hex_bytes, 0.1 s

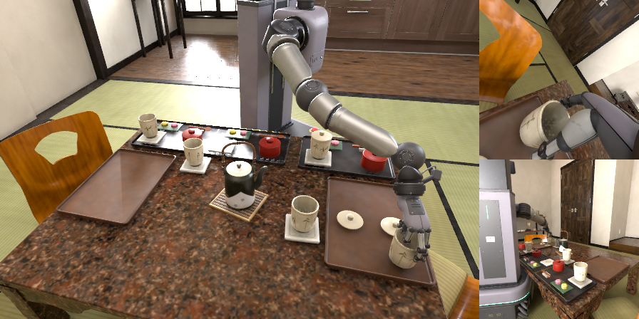R 390 586 470, 0 100 -1, 1 -1 -100, 81, tips 13 -9 104, 20 89 104, 5 89 105, -9 34 55. Base. Camera 996, -2 58 81, 100 3 0

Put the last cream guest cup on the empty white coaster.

8008008008008008001A580080D8008007F38008007F3800800800800800800800
